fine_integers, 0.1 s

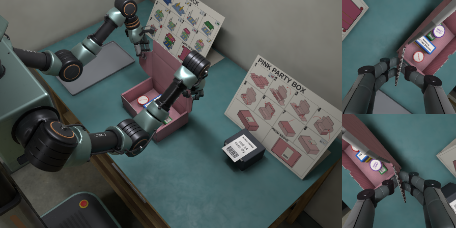R 626 -142 207, 15 24 -96, 77 -64 -4, 0, tips 0 -6 145, 12 7 146, -12 11 147. L 630 148 204, 13 -24 -96, -79 -61 5, 0, tips 0 7 145, 12 -6 146, -12 -9 147. Base. Camera -4 -785 1231, 40 47 -79, 77 -64 0
62553,-14212,20673,-26832,-12558,-3553,0,0,-614,14491,1151,657,14556,-1152,1107,14738,62951,14849,20425,26578,-13015,3330,0,0,738,14506,1152,-614,14612,-1152,-875,14653,0,0,0

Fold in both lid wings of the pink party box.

62068,-13432,20660,-27237,-9271,-3152,0,0,781,13786,1152,-260,14179,-1152,-659,13932,62510,14170,20517,26964,-9820,3020,6,0,-696,13711,1152,405,14185,-1151,561,14000,-9,-2,-1
